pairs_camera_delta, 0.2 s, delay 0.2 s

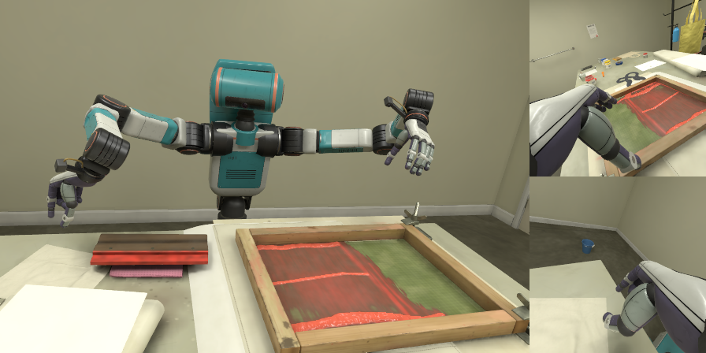R -475 93 899, -27 95 14, -78 -30 55, 25, tips 15 17 122, 15 77 123, 6 37 87, -9 31 78, -18 32 71. L 357 -33 1040, -47 88 8, -18 -18 97, 93, tips 15 10 122, 21 -103 119, 4 -105 123, -13 -106 119, -28 -102 98. Camera 504, 10 -94 -34

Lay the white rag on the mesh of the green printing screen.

R: position x=-16 y=+0 z=-6 rotation rx=-0.9 ry=+11.0 rz=-0.2 grip=+1 thumb thumb_x=+0 thumb_y=+0 thumb_z=+0 index index_x=+0 index_y=+1 index_z=+0 middle middle_x=+0 middle_y=+0 middle_z=+0 ring ring_x=+0 ring_y=+0 ring_z=-1 little little_x=+1 little_y=+0 little_z=+0 | L: position x=+0 y=+0 z=+1
